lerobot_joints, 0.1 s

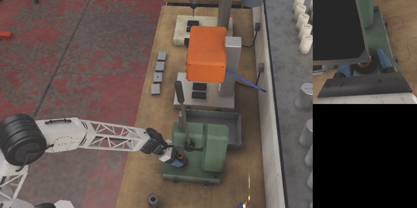R joints 2 -20 51 105 -84 32 115, 688 -122 71, 53 -55 -64, -72 -70 0, 59. Camera 115 -809 1502, 37 55 -75, 80 -60 -5
{"j1.pos": 1.9, "j2.pos": -20.2, "j3.pos": 50.9, "j4.pos": 105.1, "j5.pos": -84.1, "j6.pos": 32.1, "j7.pos": 114.7, "grip.pos": 63}

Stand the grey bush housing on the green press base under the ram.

{"j1.pos": 1.9, "j2.pos": -20.2, "j3.pos": 50.9, "j4.pos": 105.1, "j5.pos": -84.2, "j6.pos": 32.2, "j7.pos": 114.8, "grip.pos": 81}
